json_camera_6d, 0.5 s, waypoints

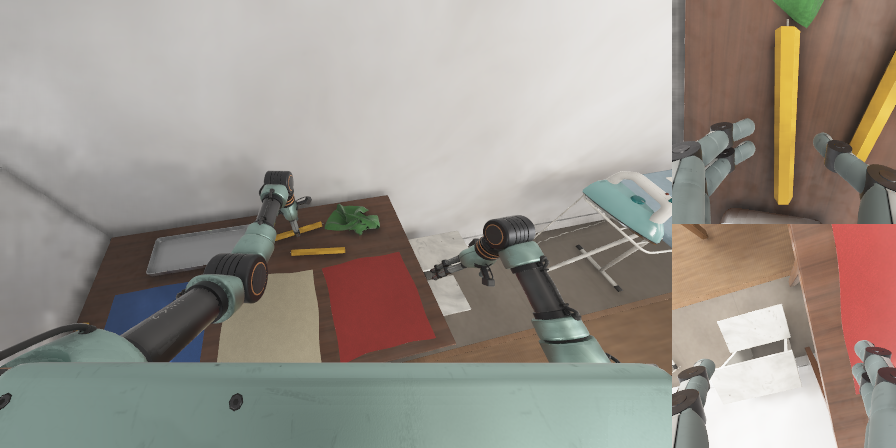R 379 152 690, -1 57 82, -100 -1 -1, 126, tips 0 -75 146, 12 74 147, -12 74 147. L -156 7 860, 5 56 83, 33 77 -54, 55, tips 0 37 146, 12 -35 146, -12 -35 146. Base. Head 0 55. Camera 1560, 1 -57 -82
{"right": {"position": [0.379, 0.152, 0.690], "rotation": [-0.002, 0.819, -0.574, -1.000, -0.009, -0.010], "gripper": 0.126, "thumb": [0.000, -0.075, 0.146], "index": [0.012, 0.074, 0.147], "middle": [-0.012, 0.074, 0.147]}, "left": {"position": [-0.156, 0.007, 0.860], "rotation": [0.941, -0.306, 0.146, 0.335, 0.772, -0.540], "gripper": 0.055, "thumb": [0.000, 0.037, 0.146], "index": [0.012, -0.035, 0.146], "middle": [-0.012, -0.035, 0.146]}, "base": [0.000, 0.000, 0.000], "head": [0.001, 0.959]}

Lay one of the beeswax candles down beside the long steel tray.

{"right": {"position": [0.380, 0.152, 0.690], "rotation": [-0.002, 0.819, -0.573, -1.000, -0.009, -0.010], "gripper": 0.126, "thumb": [0.000, -0.075, 0.146], "index": [0.012, 0.074, 0.147], "middle": [-0.012, 0.074, 0.147]}, "left": {"position": [-0.155, 0.025, 0.887], "rotation": [0.941, -0.306, 0.146, 0.335, 0.773, -0.539], "gripper": 0.055, "thumb": [0.000, 0.036, 0.146], "index": [0.012, -0.036, 0.147], "middle": [-0.012, -0.036, 0.147]}, "base": [0.000, 0.000, 0.000], "head": [0.002, 0.959]}
